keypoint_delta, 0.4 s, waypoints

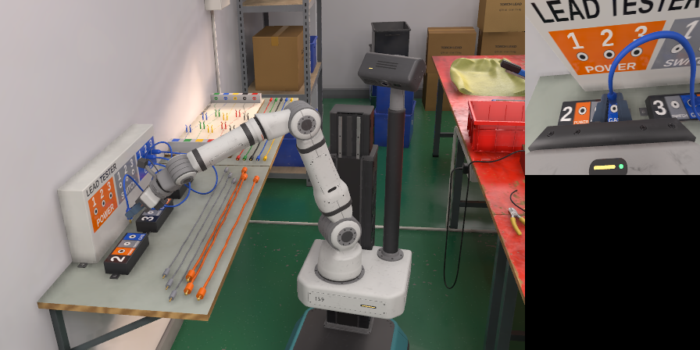R -429 774 1515, -75 64 13, 17 0 99, 14. Base. Camera 897, -2 41 91, 100 5 0

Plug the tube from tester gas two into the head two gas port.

R498525500503501514498501486 B500500500
